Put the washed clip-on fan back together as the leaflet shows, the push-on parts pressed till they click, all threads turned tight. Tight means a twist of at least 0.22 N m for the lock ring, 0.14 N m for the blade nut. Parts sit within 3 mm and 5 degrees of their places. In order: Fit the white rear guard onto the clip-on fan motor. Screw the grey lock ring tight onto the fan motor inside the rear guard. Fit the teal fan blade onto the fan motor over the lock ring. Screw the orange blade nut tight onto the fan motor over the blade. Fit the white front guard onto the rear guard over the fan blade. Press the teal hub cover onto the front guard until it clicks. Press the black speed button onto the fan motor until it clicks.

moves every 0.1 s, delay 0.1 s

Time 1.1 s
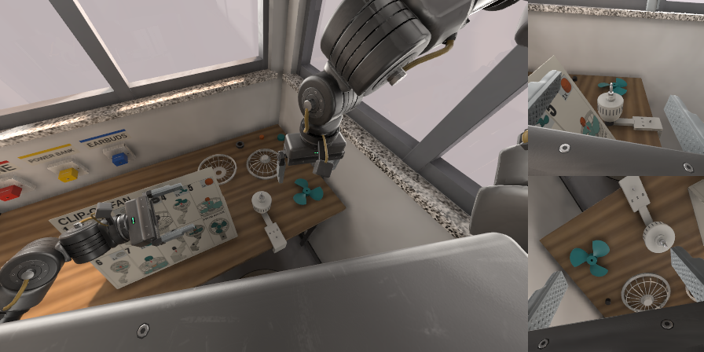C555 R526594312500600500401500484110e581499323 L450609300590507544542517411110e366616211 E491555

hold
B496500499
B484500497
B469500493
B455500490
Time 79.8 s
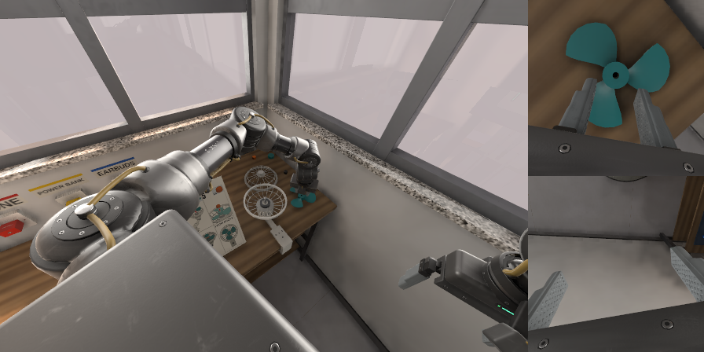C545 R578599263500600500423500564110e623504228 L547667386512595530592500462041e487569362 E540545

L500519501
L500514499e505507497
L500508500
hold
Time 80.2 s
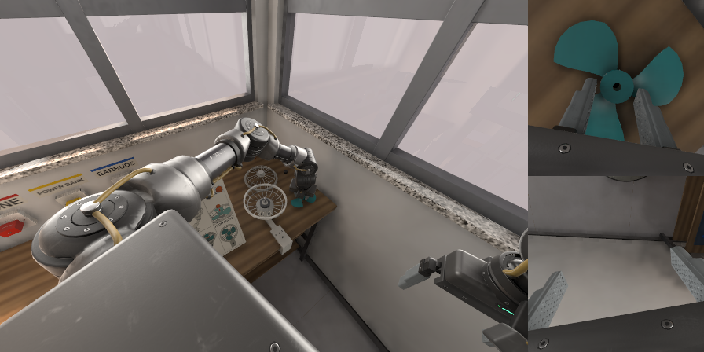C545 R578599263500600500423500564110e623503228 L548676387513594530592500462041e489575360 E540545

hold
hold
L500499500500500500460
hold
hold
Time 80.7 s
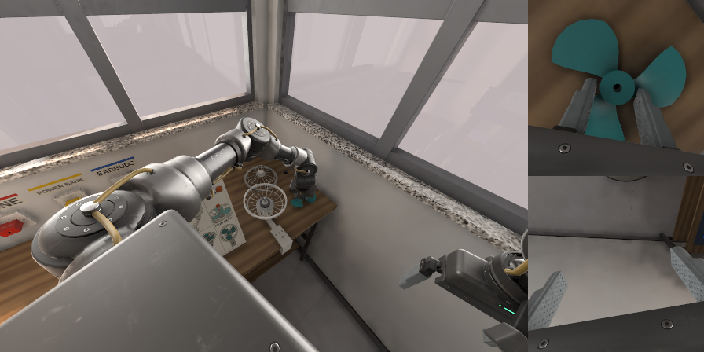C545 R578598263500600500423500564110e623503228 L548676387513594530592500462041e489574360 E540545

hold
hold
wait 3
L500493499
L499484499
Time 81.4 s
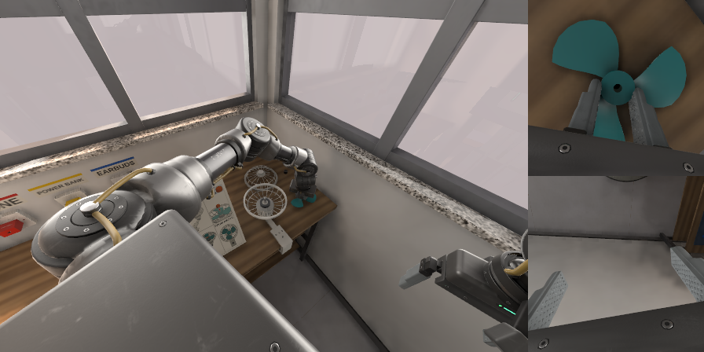C545 R578598263500600500423500564110e623503228 L548676387513594530592500462030e489574360 E540545

L497468500500501500500
L494456500500503500500
L489447500500504500500
L484445498499505500500
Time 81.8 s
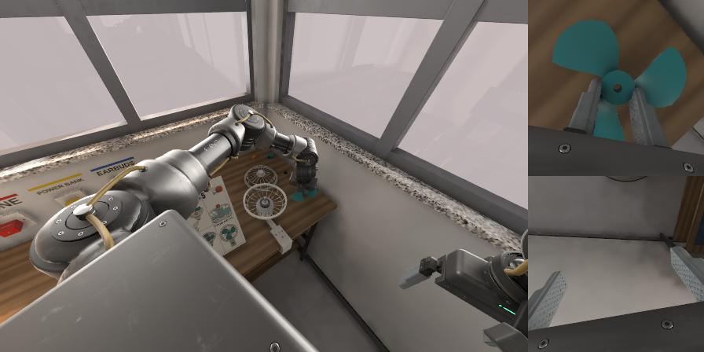C545 R578598263500600500423500564110e623503228 L546662387514594530591499459030e485566362 E540545

L479444496499506500500
L475446494500506501500e468461507
L471449491500506501500e463463505
L466454487500506501500e459467503
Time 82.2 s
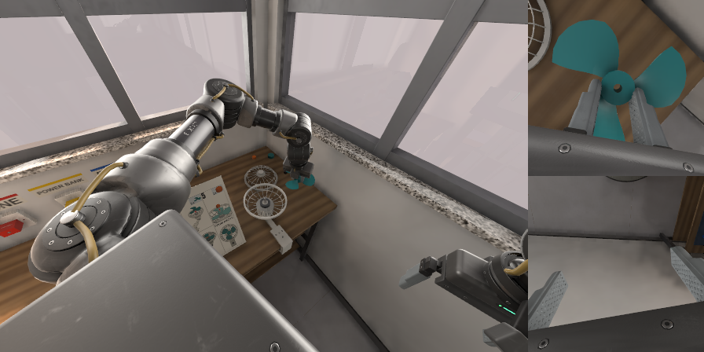C545 R578598263500600500423500564110e623503228 L537640385516594529588500452030e472551366 E540545

L460462482499507500500e454473501
L455470478499507500500
L452483473499507500500
L452494469500506500500
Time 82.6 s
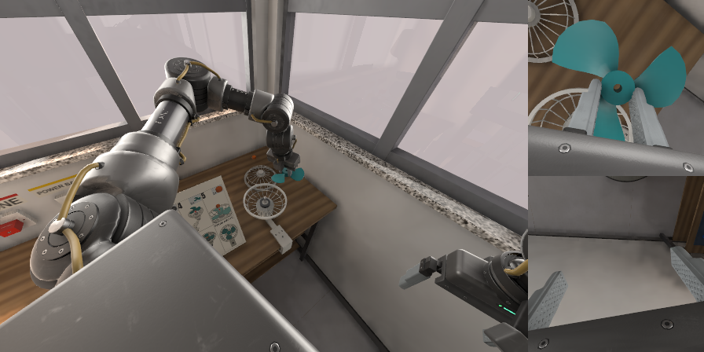C545 R578598263500600500423500564110e623503228 L521625378519594528583499444030e454540367 E540545

L452506466500506501500
L455515465499505501500
L460521468499505501500
L467522472499504500500e475515496
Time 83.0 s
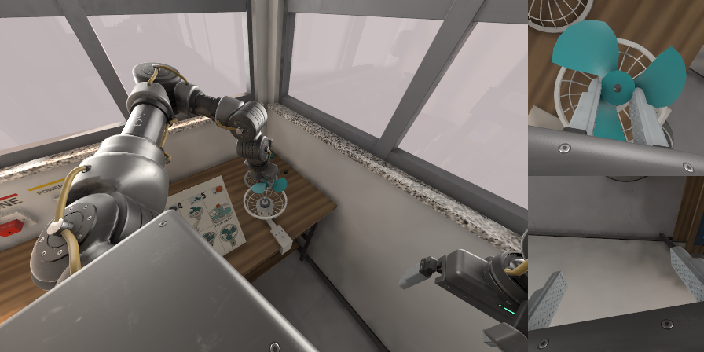C545 R578598263500600500423500564110e623503228 L502628364521594526578500438030e436541366 E540545

L477518480e484510497
L486512487500501500500
L494506493
L498502497
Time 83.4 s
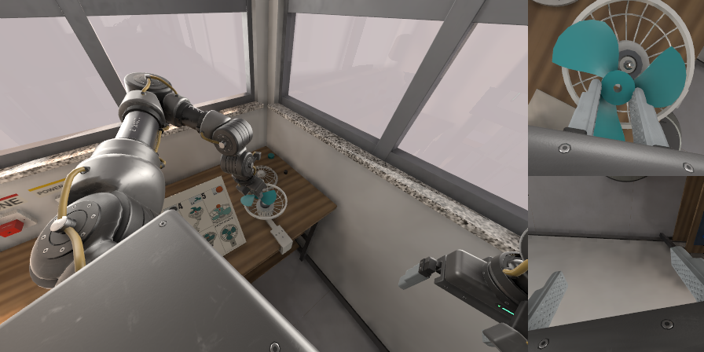C545 R578599263500600500423500564110e624503228 L494635357522594525576499435030e428547365 E540545

hold
hold
L506500502
L512501505
L518504507
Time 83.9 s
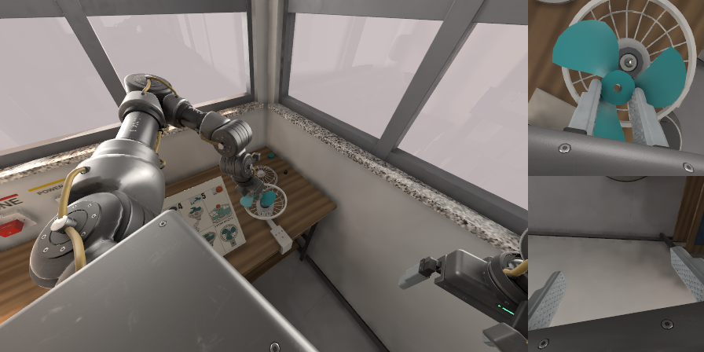C545 R578599263500600500423500564110e623503228 L494635357522594525576499435030e429547365 E540545

L520507508
L515509506
L507510503
L501509500500500500500
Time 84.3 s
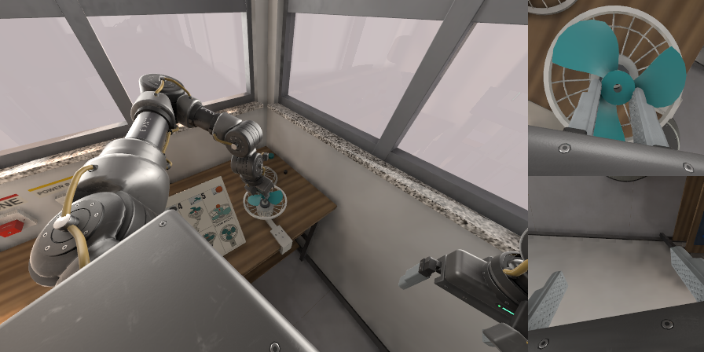C545 R578599263500600500423500564110e623503228 L501638360522594525576500435030e435548367 E540545

L499508500
hold
hold
L500500499
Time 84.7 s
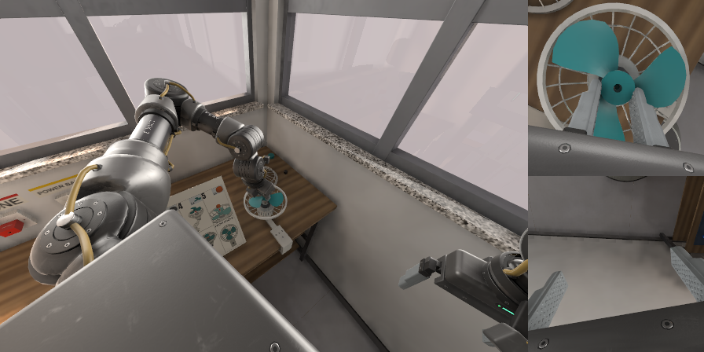C545 R578599263500600500423500564110e623503228 L501641360521594525576500435030e436550367 E540545

hold
hold
hold
L500500500
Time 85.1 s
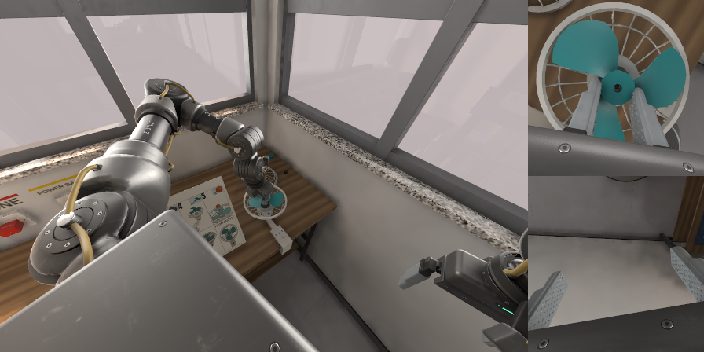C545 R578599263500600500423500564110e623503228 L501641360522594525576500435030e436551367 E540545

L500502500
L500505500
L500507500
L500508500
L500509500
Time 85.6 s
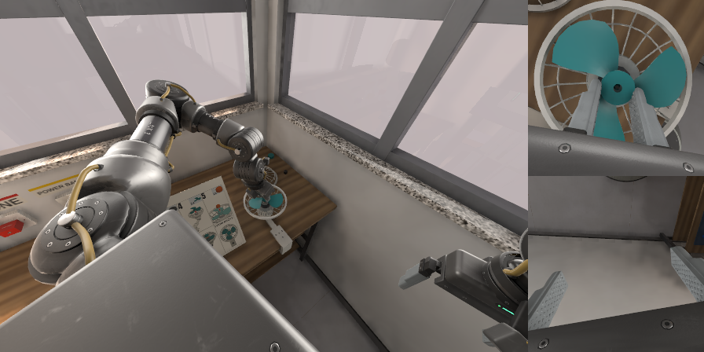C545 R578599263500600500423500564110e623503228 L501643360521594525576500435030e436552367 E540545

L500509500
L500509500
hold
hold
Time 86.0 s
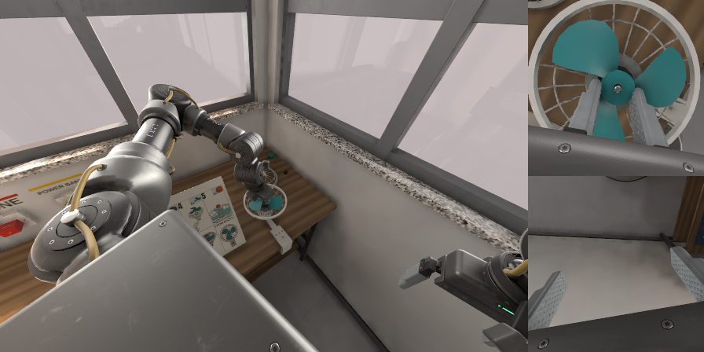C545 R578599263500600500423500564110e623503228 L501647360521594525576500435030e436554367 E540545

L500501500
hold
hold
L500501500500500500511
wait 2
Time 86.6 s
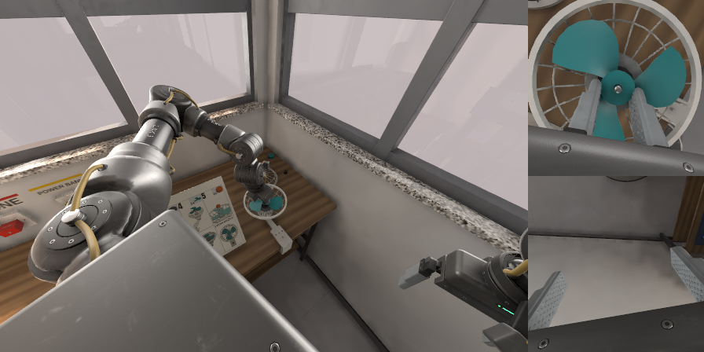C545 R578599263500600500423500564110e623503228 L501647360522594525576500435030e436555367 E540545

hold
hold
hold
L500493499
L500486500
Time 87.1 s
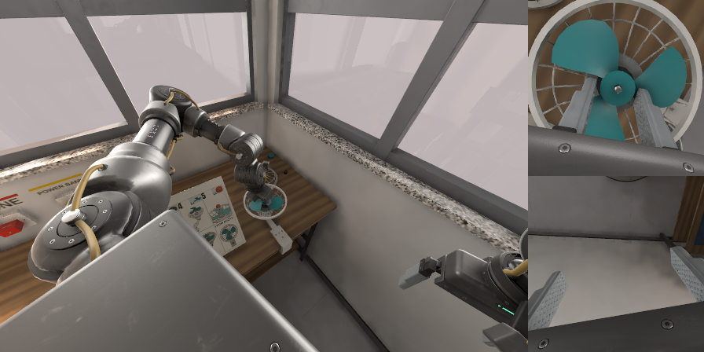C545 R578599263500600500423500564110e623503228 L501647360522594525576500435041e436555367 E540545

L500477501500499500500
L499473503500498500500e496478498
L495474510501496499500
L490480520501494499500
